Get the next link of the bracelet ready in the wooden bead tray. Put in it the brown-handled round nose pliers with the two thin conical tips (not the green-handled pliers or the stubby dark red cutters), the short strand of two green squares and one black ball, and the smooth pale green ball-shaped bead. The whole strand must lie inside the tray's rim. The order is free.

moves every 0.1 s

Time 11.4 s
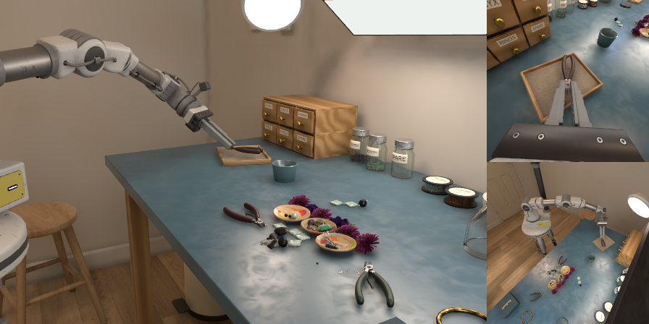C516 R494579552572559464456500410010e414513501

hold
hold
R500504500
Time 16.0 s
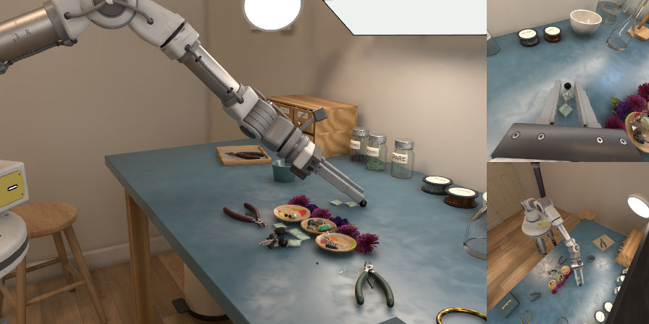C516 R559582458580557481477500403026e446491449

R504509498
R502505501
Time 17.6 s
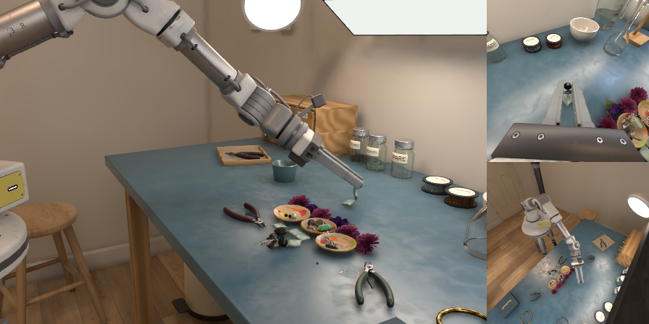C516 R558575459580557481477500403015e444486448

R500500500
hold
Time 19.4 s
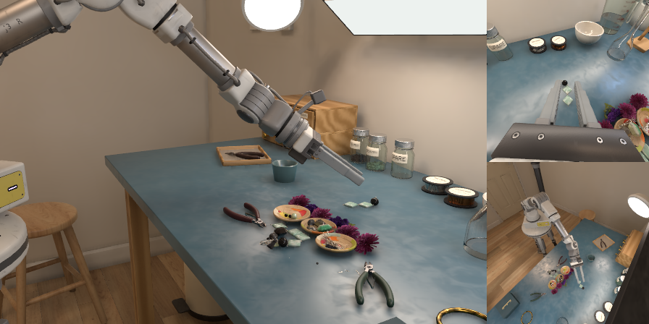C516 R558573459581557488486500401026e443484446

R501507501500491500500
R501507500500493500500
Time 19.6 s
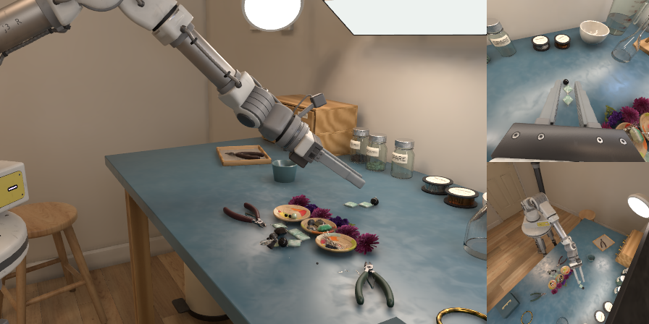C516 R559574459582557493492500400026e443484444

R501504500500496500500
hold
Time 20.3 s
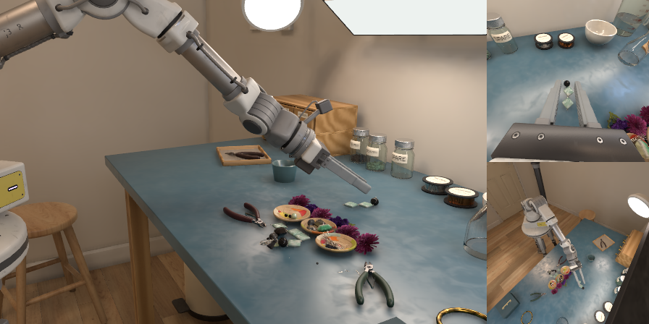C516 R562577459582557498499499400026e446487441

R515514500501494500500
R512515501
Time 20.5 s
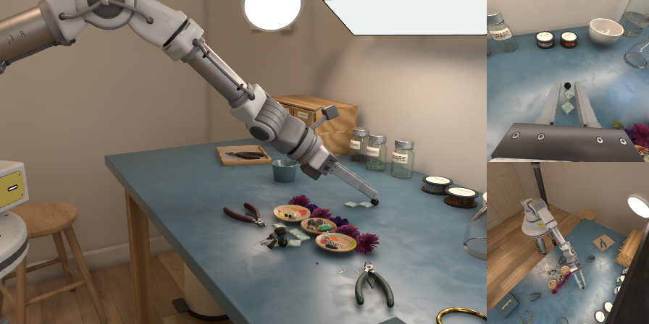C516 R565580459582557502502500400026e448490439

R509513500500498500500
R505510502
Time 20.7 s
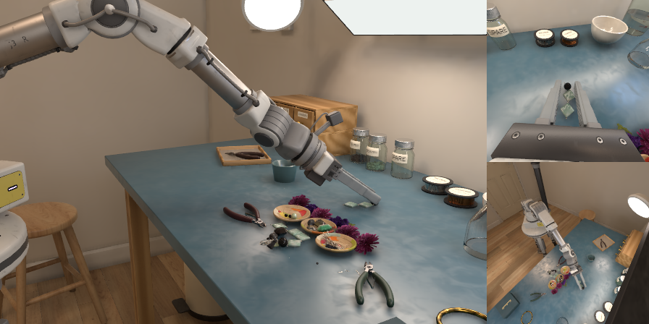C516 R566583459582557503503500400026e449494439

R503507500
R502503500
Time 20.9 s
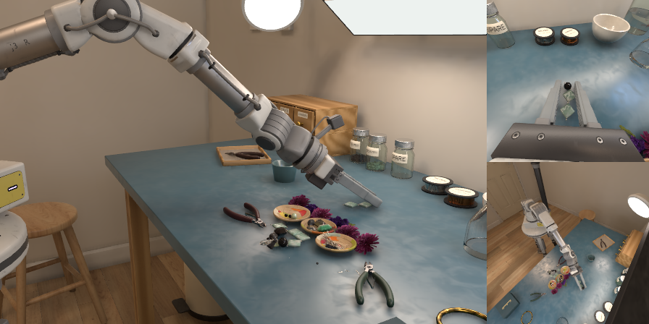C516 R567584459582557503503500400026e450495439

R501501500
hold
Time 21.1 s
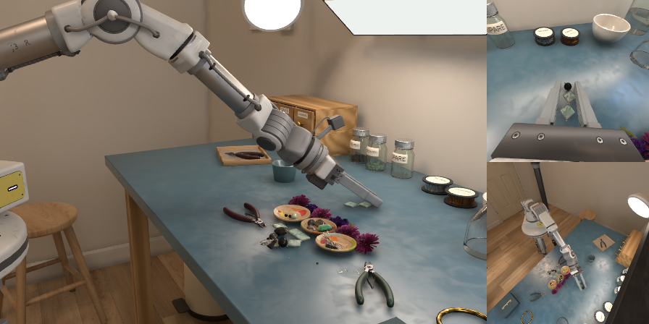C516 R567584459582557503503500400026e450496439

R500500500500500500474
hold
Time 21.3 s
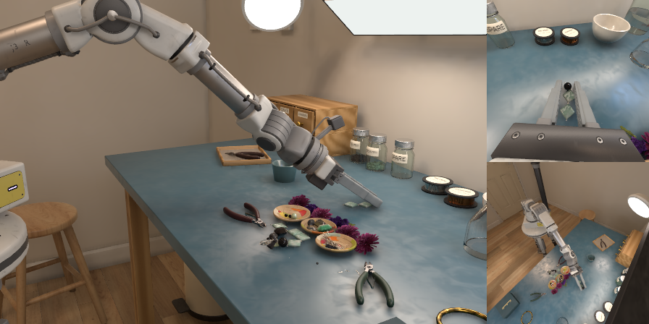C516 R567584459582557503503500400016e450496439

hold
hold
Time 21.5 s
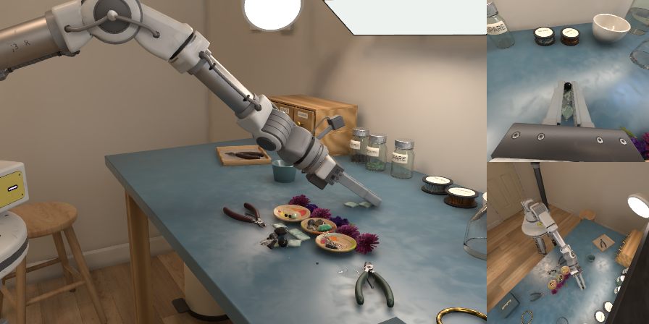C516 R567584459582557503503500400014e450496439

R499499500
R499491500
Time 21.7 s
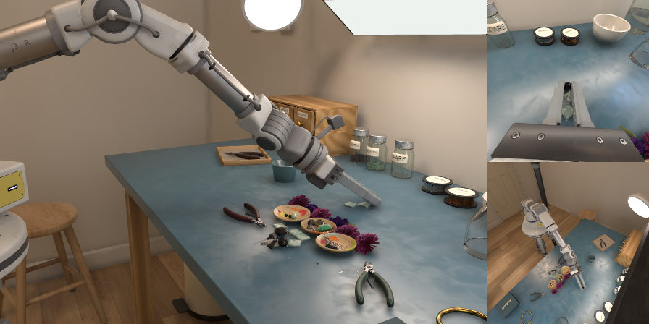C516 R567584460582557503503500400014e450496439

R498483500
R495477501
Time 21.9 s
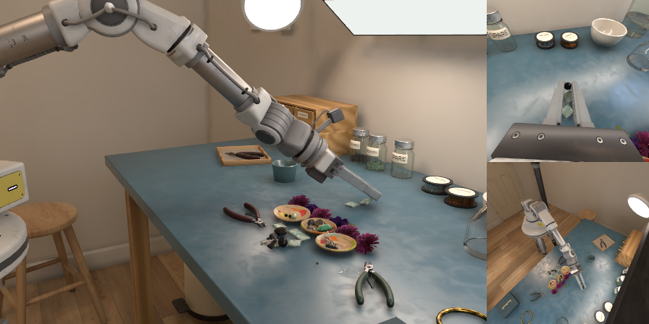C516 R567580460582557503503500400014e449493439

R493477502
R495484501
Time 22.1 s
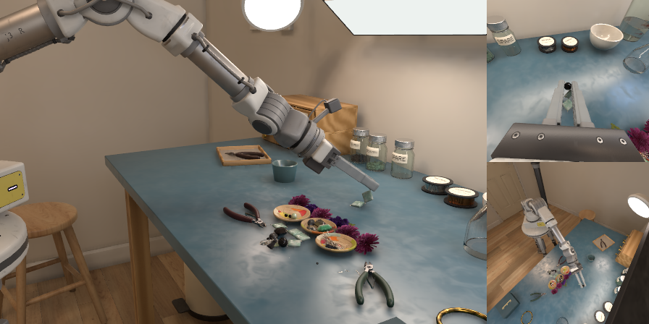C516 R565575460582557503504500400014e447489440

R498494500
hold
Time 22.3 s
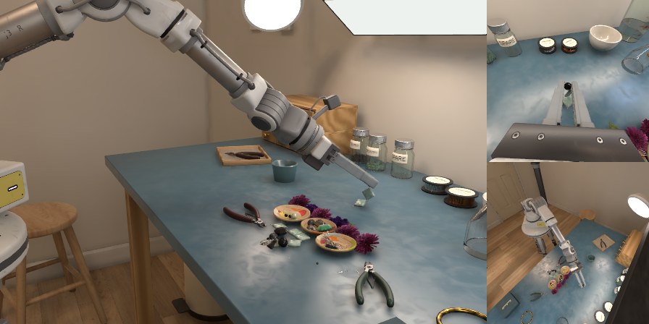C516 R565575460582557503503500400014e446487440

R500500500
hold
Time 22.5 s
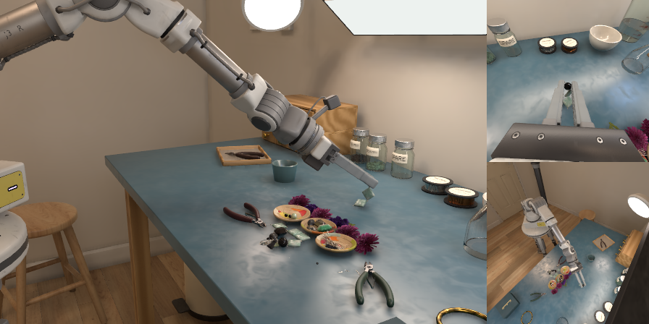C516 R565575460582557503503500400014e446488440

hold
hold
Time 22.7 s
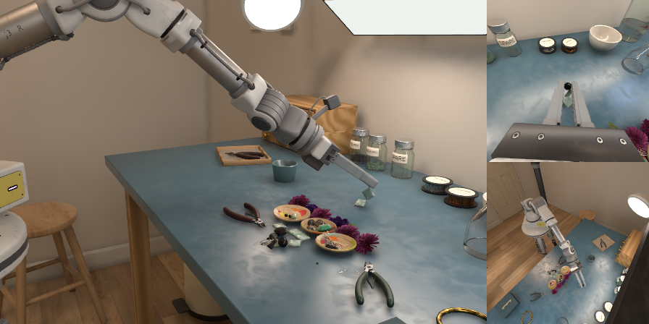C516 R565575460582557503503500400014e446488440

hold
hold
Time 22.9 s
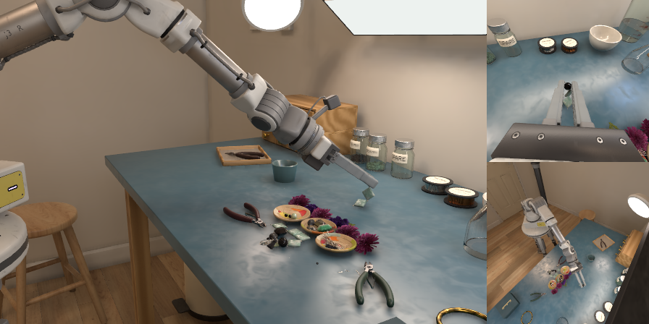C516 R565575460582557503503500400014e446488440

hold
hold
R499490501
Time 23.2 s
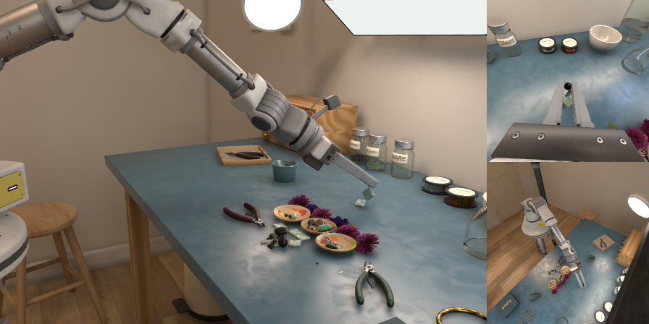C516 R565575460582557503503500400014e446488440

R498479503
R493468511
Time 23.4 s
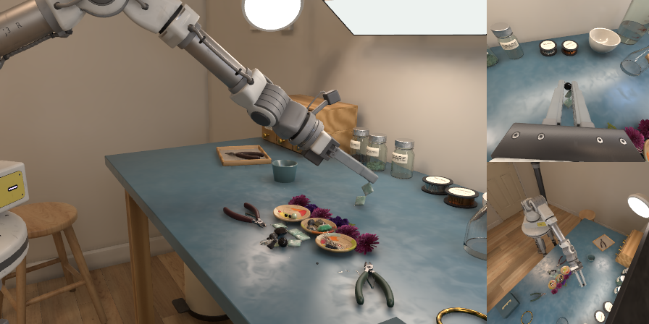C516 R565571460582557503504500400014e445485442

R486465519500499500500
R478466530
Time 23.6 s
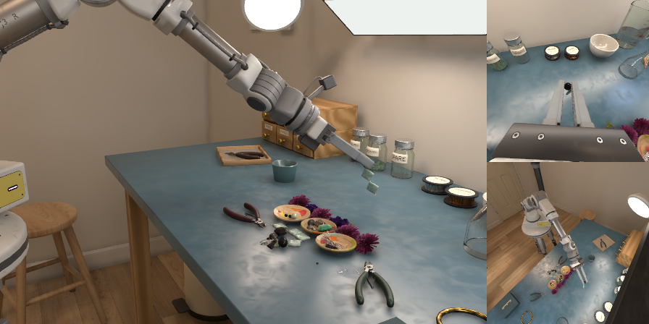C516 R562564464582557503504500400014e441480446

R472471537500499500500
R467477545500498500500e471477531
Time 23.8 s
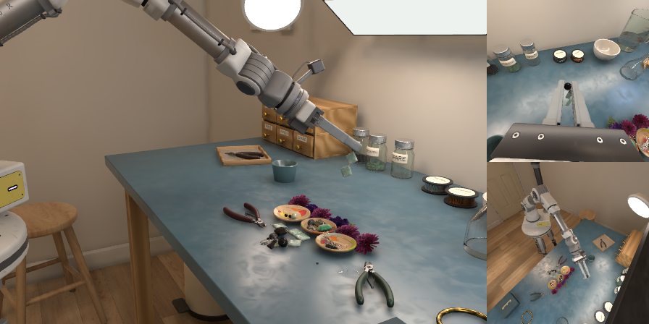C516 R557558472582557504505500400014e435474451

R466483545e472480526
R465488547500498501500
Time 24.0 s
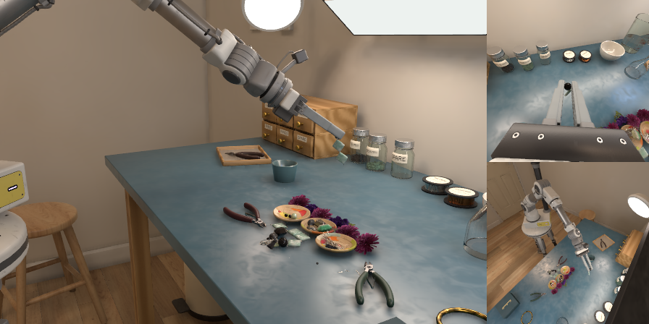C516 R550554481582557506507500400014e429470457

R464492546
R464494547500498500500
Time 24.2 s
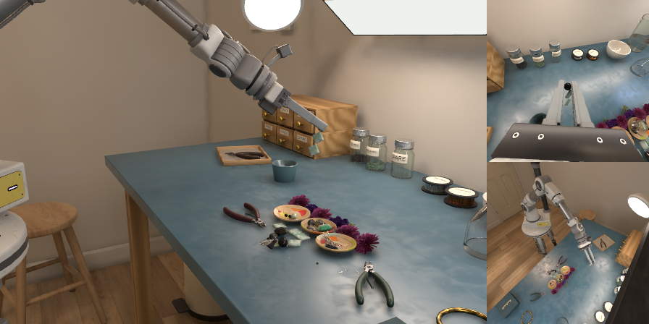C516 R543552490582557506507500400014e425467460

R464496548499498500500
R464498547500498500500
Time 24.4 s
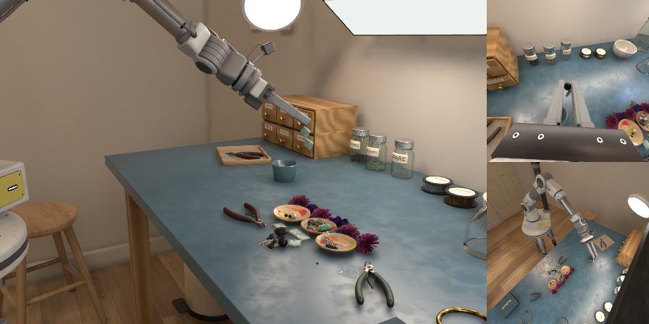C516 R535551499582557507509500400014e421465464

R463500547500498500500
R464502547500498500500
